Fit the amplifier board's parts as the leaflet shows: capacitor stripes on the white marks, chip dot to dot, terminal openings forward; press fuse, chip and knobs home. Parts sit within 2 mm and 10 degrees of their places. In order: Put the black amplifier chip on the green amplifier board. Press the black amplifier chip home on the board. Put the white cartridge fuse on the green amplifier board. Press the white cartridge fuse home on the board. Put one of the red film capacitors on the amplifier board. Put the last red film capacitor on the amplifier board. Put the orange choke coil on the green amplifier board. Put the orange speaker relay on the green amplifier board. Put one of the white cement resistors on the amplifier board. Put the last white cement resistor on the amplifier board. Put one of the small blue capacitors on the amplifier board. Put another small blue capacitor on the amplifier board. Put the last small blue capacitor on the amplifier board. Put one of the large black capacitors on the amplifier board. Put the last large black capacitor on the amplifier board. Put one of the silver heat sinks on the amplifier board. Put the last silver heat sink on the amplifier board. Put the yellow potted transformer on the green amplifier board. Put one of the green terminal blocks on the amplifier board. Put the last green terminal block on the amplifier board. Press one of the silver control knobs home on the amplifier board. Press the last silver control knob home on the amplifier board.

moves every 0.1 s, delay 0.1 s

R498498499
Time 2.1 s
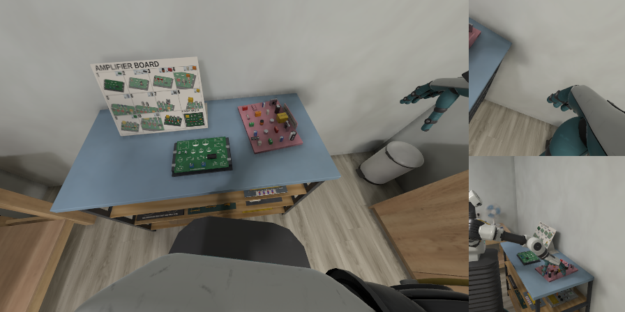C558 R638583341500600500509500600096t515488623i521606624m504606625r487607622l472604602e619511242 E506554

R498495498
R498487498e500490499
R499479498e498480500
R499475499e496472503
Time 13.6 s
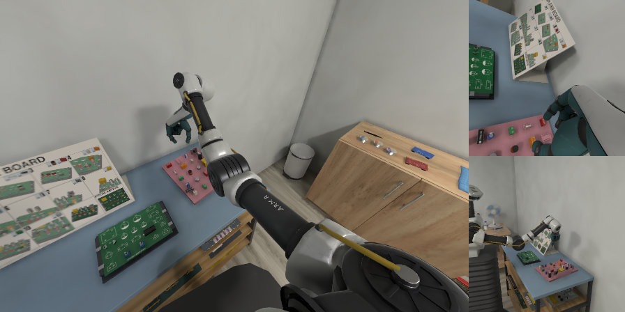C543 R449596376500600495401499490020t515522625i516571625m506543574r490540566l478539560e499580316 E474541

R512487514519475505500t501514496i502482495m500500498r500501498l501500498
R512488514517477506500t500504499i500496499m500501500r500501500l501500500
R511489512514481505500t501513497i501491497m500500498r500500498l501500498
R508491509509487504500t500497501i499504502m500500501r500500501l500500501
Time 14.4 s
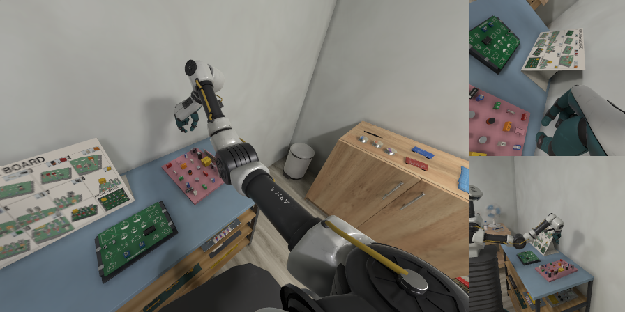C543 R455591386487597523413500451007t515531624i515562625m506544573r490540565l479539559e504574321 E474541

R500499498501501500500t500494500i500506500
R506505499500505500500t500489500i500510500
R512512500499511499500i500509500
R519519501499520499500
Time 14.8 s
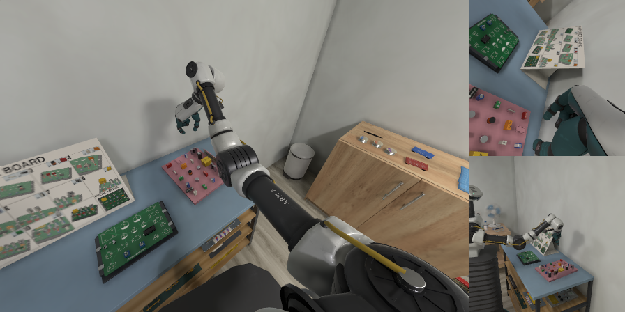C543 R456592386488597523411500455023t515521625i515573625m506544575r490540566l479539559e504576321 E474541

R523523502499528499500
R525525502498532500500
R524525502497533500500
R524525502497533500500
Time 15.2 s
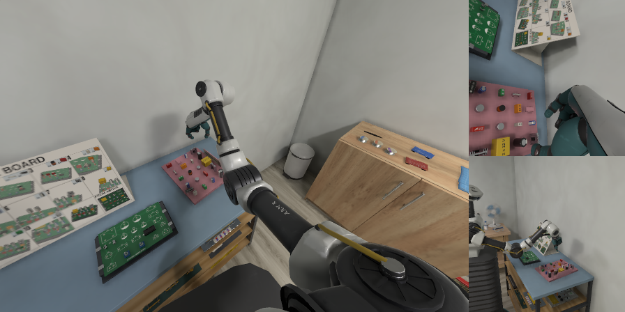C543 R466601387497597523401499490029t515517625i515576625m506544575r490540566l479539559e509591317 E474541

R524526503498533500500
R525525503498532500500
R525525503498532500500
R525525503498532500500
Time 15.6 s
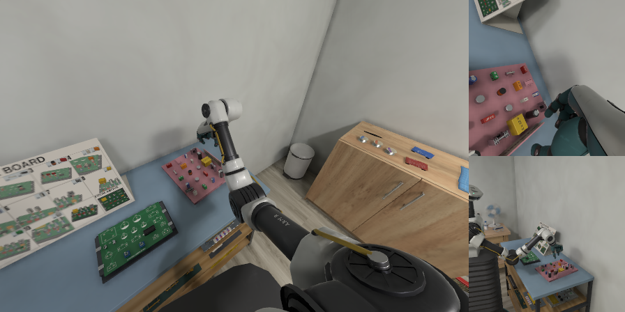C543 R476612389506598519406499533029t515517625i515576625m506544575r490540566l479539559e513604310 E474541

R524525503498533500500
R524525503498532501500
R525525503499533501500
R525525503499532501500
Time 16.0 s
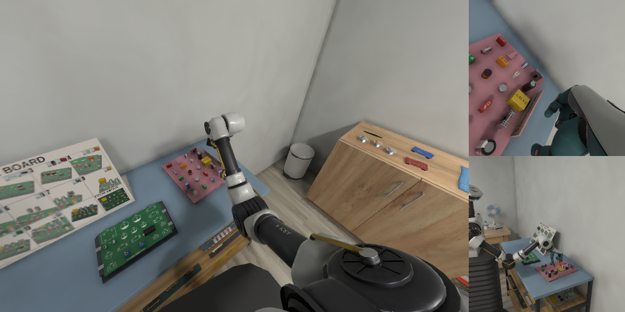C543 R486623390511599511429500571029t515517625i515576625m506544575r490540566l479539559e515612303 E474541

R524524503499531501500
R521521502499523501500
R517517501500515501500
R510509500
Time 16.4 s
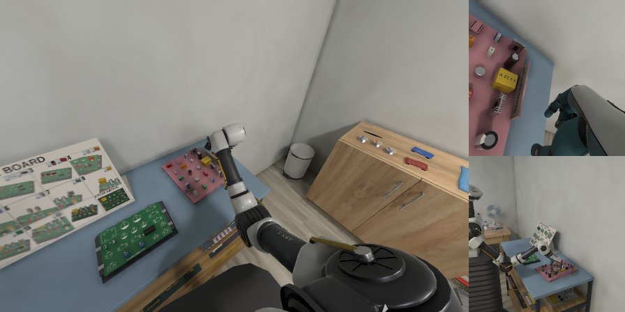C543 R495632392512599505459500591029t515517625i515576625m506544575r490540566l479539559e518617299 E474541

R504503499
hold
hold
B499502503
B494509514
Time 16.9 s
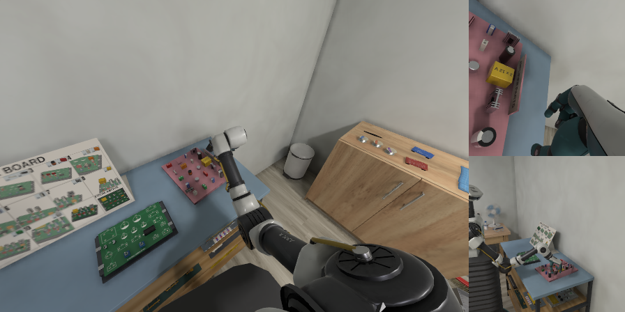C543 R497634392512599505463500593029t515517625i515576625m506544575r490540566l479539559e520618298 E474541

B487519529
B480530543
B474537555
B470542563
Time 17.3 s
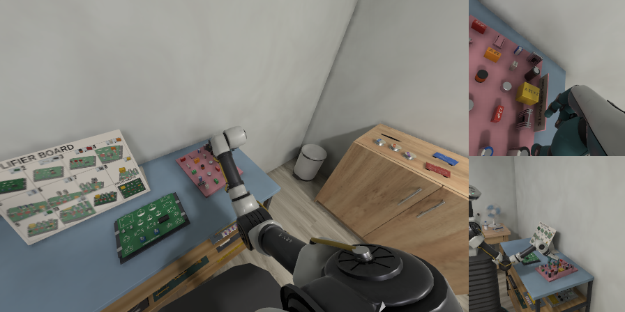C544 R496634390512599505462500593029t515517625i515576625m506544575r490540566l479539559e520618297 E474541

B468545568
B468545568
B470542565
B474537556
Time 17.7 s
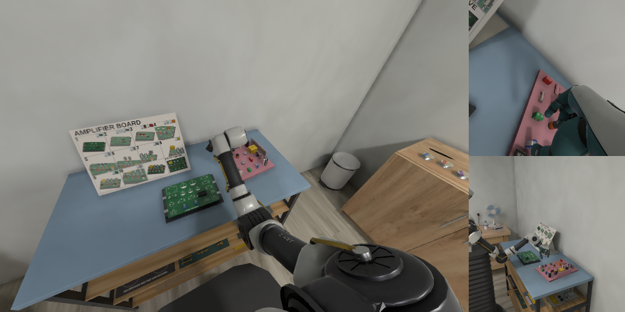C543 R497634392513599505462500593029t515517625i515576625m506544575r490540566l479539559e523618299 E474541

B479531546
B485522533
B493511517
hold
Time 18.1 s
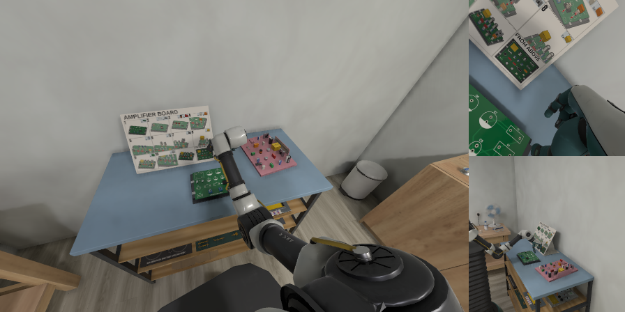C543 R497633393513599506463500593029t515517625i515576625m506544575r490540566l479539559e522618300 E474541

hold
hold
hold
hold
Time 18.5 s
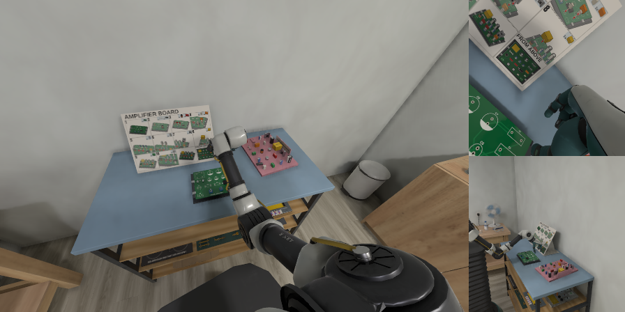C543 R497634392512599505462500593029t515517625i515576625m506544575r490540566l479539559e519618297 E474541

hold
hold
hold
hold
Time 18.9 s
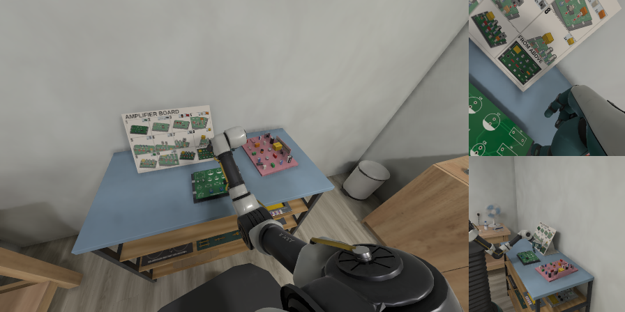C543 R497634392512599505462500593029t515517625i515576625m506544575r490540566l479539559e520618298 E474541

hold
R507499500500507500500
R515501501500514501500
R523502502500523502500
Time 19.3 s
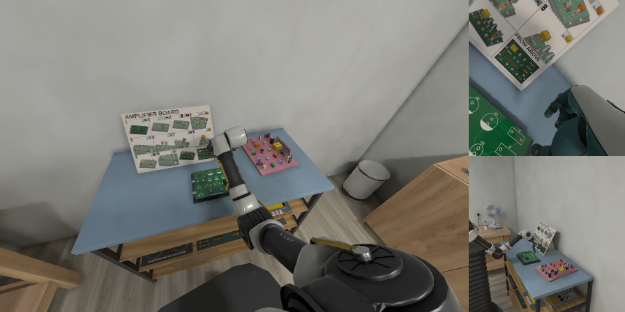C543 R498634392513599505468500595029t515517625i515576625m506544575r490540566l479539559e520618298 E474541

R525502503500528502500
R526502503500532502500
R525502503500532502500
R525502503500532502500
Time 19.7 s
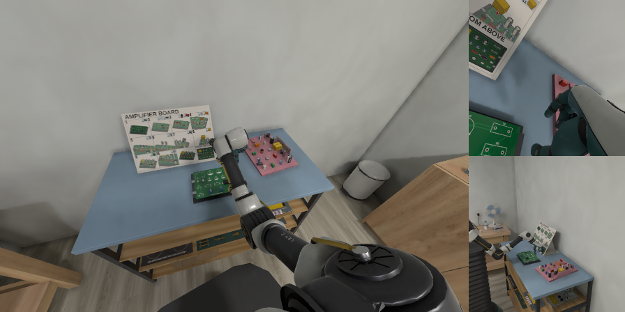C543 R508636394510600500505500600029t515517625i515576625m506544575r490540566l479539559e522618298 E474541

R526502503501532502500
R526503502501533502500
R526503502501533502500
R525502503501532502500
